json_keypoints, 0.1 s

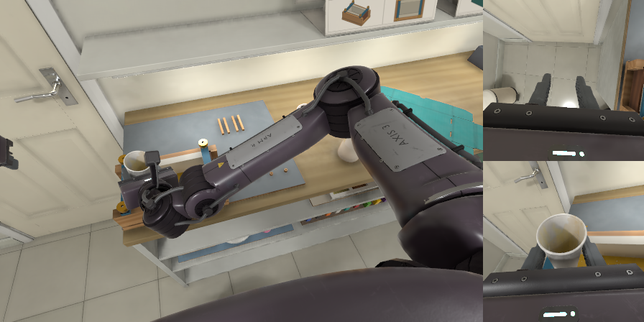R 503 132 177, 86 34 -38, 27 -93 -23, 53. L 531 387 257, 43 25 -87, 2 -97 -26, 39. Base. Head -16 54. Camera 126 -18 654, 56 -16 -81, -28 -96 0
{"right": {"points": [400.3, 90.7, 223.2, 493.3, 165.9, 185.7, 513.2, 97.9, 169.0]}, "left": {"points": [480.3, 357.7, 361.8, 532.1, 358.6, 249.6, 530.8, 415.5, 265.0]}, "base": [0.0, 0.0, 0.000], "head": [-0.280, 0.939]}

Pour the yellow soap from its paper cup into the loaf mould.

{"right": {"points": [400.5, 89.2, 227.7, 493.7, 161.8, 186.0, 516.7, 93.9, 181.1]}, "left": {"points": [480.5, 357.7, 361.7, 532.2, 358.7, 249.5, 530.9, 415.6, 265.0]}}
